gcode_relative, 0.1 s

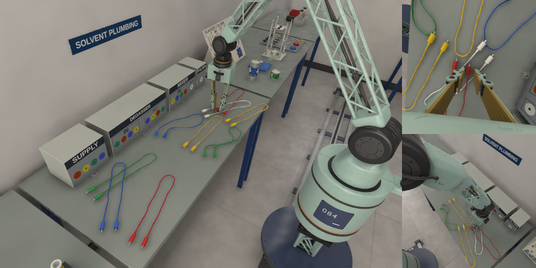R -117 -694 852, 0 0 -100, 12 -99 0, 30. Camera 959 -192 1651, -67 -37 -65, -52 85 5

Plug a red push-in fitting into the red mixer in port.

G91 G1 X0.4 Y-0.1 Z-0.8
